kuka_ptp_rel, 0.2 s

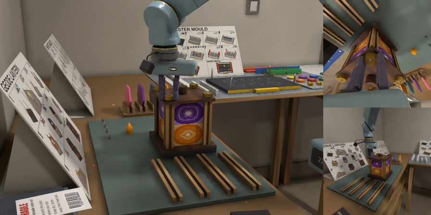R joints -1 38 -32 92 5 66 62, 571 -183 179, 0 0 -100, 88 -48 0, 22. Torso joints 529. Base. Camera 804 655 406, -25 -92 -29, -97 26 0

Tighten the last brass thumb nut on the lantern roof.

PTP_REL {A1 -1.15, A2 0.53, A3 -2.18, A4 0.02, A5 1.45, A6 0.62, A7 6.03}
GRIP(0.0)
